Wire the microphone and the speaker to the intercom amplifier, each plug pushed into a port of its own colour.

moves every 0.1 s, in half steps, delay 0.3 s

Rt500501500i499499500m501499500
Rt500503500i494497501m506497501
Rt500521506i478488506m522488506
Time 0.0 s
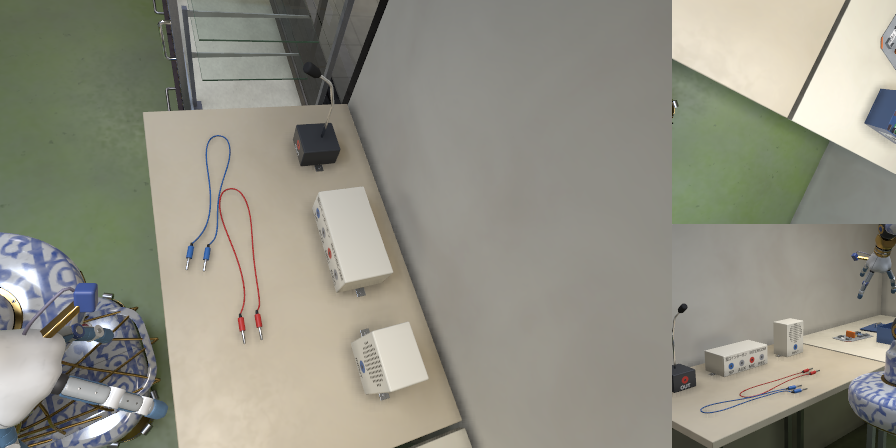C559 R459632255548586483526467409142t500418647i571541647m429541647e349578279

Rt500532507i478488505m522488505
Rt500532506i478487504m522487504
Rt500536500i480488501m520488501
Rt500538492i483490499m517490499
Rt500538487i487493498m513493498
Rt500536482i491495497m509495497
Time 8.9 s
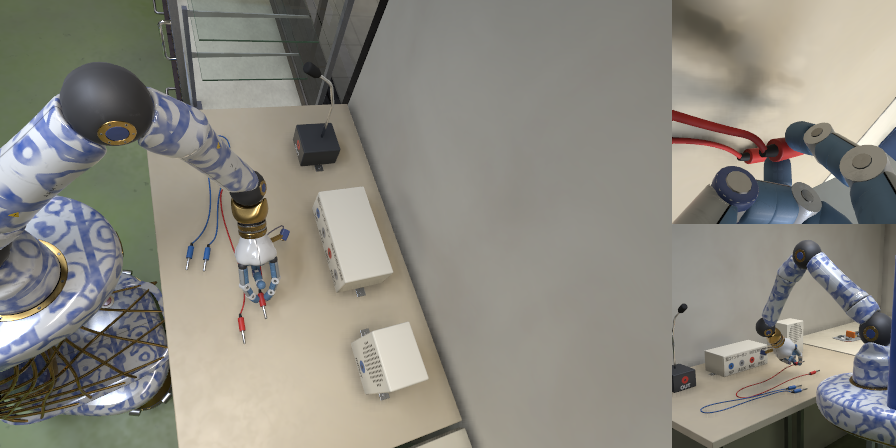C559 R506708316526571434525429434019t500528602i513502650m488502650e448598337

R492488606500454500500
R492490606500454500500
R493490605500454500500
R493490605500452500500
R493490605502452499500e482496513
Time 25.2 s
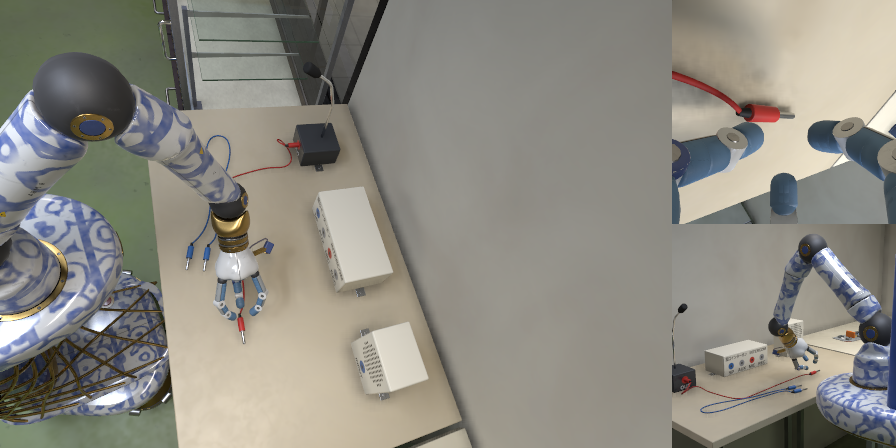C559 R497709302521571433521429432033t500477647i522513646m478512647e446594333

Rt500531479
Rt500528474i501501500
Rt500522477
Rt500517481
Rt500510483
hold
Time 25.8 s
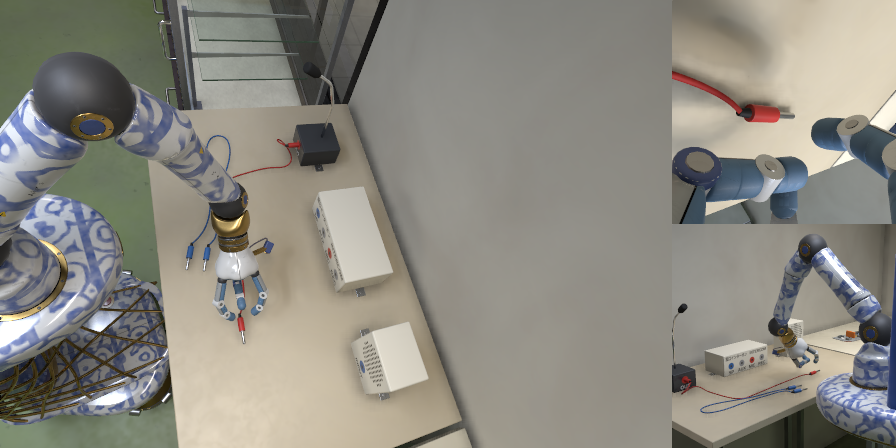C559 R497709302521571433521429432031t500515623i524514646m475514647e446594333

Rt500501493
Rt500500495
hold
hold
R500510496500502500500
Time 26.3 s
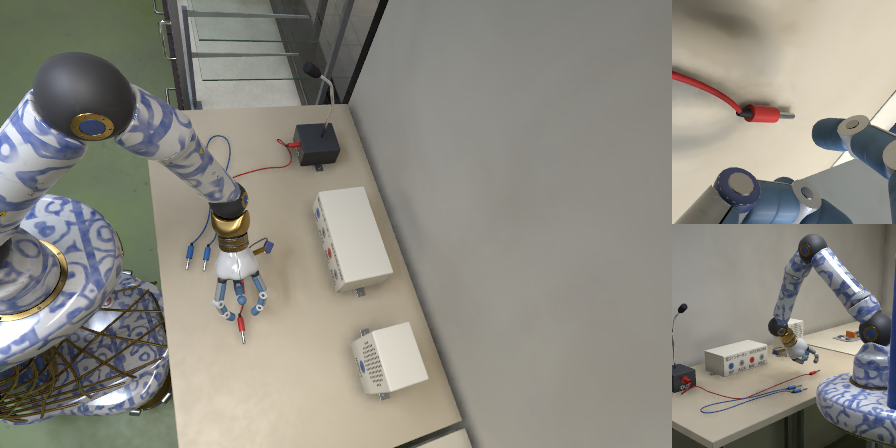C559 R497709302521571433521429432040t500528601i524514647m475514647e446594333

R500522493
R501536490500502500500
R500546488500504500500t500500501
R499544491
R500534496t500500502
R500522500t500500502
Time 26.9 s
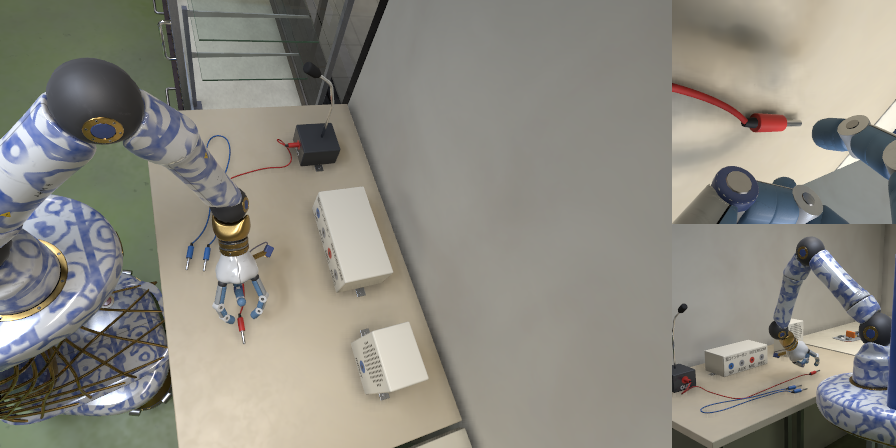C559 R497715301519571432520429432040t500528600i524514647m475514647e451599335

R500514500
hold
hold
hold
hold
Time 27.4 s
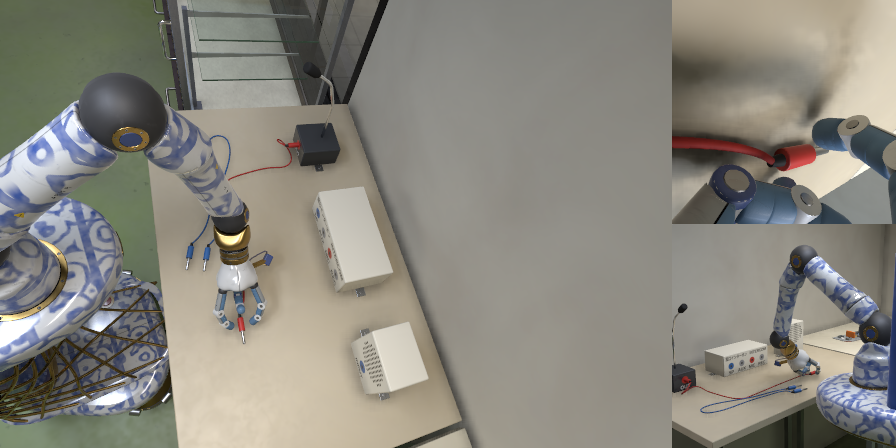C559 R497722300519571432519429432040t500528602i524514647m475514647e454604337

Ri491495500m508495500
Ri492495502m508495502
Ri492495501m508495501
Ri491495500m509495500
Ri492495500m509495500
Ri492494500m508495500
